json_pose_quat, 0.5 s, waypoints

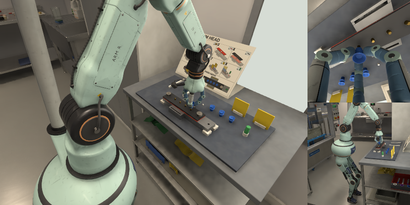R 432 -6 94, 1 0 -100, 87 49 1, 19, tips 0 -17 145, 15 10 146, -15 9 146. Base. Camera -92 -391 597, 48 62 -62, 78 -62 -2
{"arm": {"position": [0.432, -0.006, 0.094], "rotation": [0.006, 0.503, 0.864, 0.003], "gripper": 0.019, "thumb": [0.000, -0.017, 0.145], "index": [0.015, 0.010, 0.146], "middle": [-0.015, 0.009, 0.146]}, "base": [0.000, 0.000, 0.000]}

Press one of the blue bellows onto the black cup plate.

{"arm": {"position": [0.432, -0.006, 0.085], "rotation": [0.006, 0.503, 0.864, 0.002], "gripper": 0.004, "thumb": [0.000, 0.003, 0.135], "index": [-0.010, -0.005, 0.129], "middle": [0.009, -0.005, 0.130]}, "base": [-0.001, 0.000, 0.000]}
